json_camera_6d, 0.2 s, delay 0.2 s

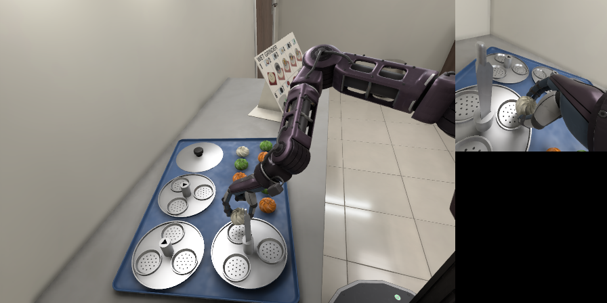R 28 156 600, -7 93 37, -91 -21 36, 35, tips 13 15 104, 20 63 105, 6 63 105, -8 34 48, -18 34 43. Base. Camera 555, -9 -79 -61
{"arm": {"position": [0.028, 0.156, 0.600], "rotation": [-0.413, 0.307, -0.858, -0.908, -0.213, 0.361], "gripper": 0.035, "thumb": [0.013, 0.015, 0.104], "index": [0.020, 0.063, 0.105], "middle": [0.006, 0.063, 0.105], "ring": [-0.008, 0.034, 0.048], "little": [-0.018, 0.034, 0.043]}, "base": [0.000, 0.000, 0.000]}

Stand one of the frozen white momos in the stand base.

{"arm": {"position": [0.027, 0.177, 0.587], "rotation": [-0.398, 0.308, -0.864, -0.915, -0.203, 0.350], "gripper": 0.020, "thumb": [0.013, 0.023, 0.103], "index": [0.019, 0.059, 0.105], "middle": [0.005, 0.057, 0.104], "ring": [-0.008, 0.036, 0.047], "little": [-0.018, 0.035, 0.043]}, "base": [0.000, 0.000, 0.000]}
